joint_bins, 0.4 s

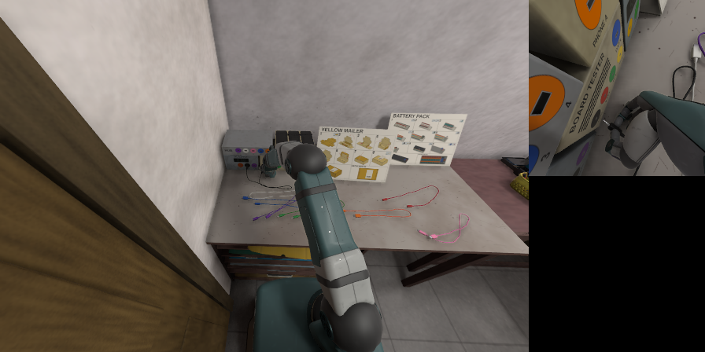R joints -17 55 81 20 128, 724 219 27, 51 65 -57, -1 -66 -75, 1, tips 17 35 107, 19 56 109, 7 46 62. Torso joints 625. Base. Camera 19 176 757, 68 3 -74, 4 -100 0

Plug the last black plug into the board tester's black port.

129 134 114 139 119 0 128 128 128 128 128 128 128 128 128 128 128 128 128
